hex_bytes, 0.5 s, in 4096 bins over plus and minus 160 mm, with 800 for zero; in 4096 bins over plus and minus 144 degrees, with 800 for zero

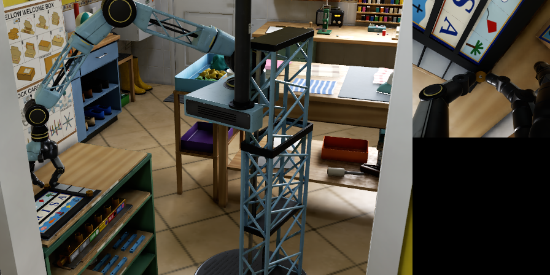R -608 922 1731, -1 100 0, -98 -1 -20, 16, tips 0 -21 175, 30 102 173, 0 18 178, -30 100 174. Base. Camera 978, 0 40 92, 100 1 0

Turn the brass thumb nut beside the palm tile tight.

7FA7F87FF7FF800B28FDE8008008008008008008008008008008008008018007FF
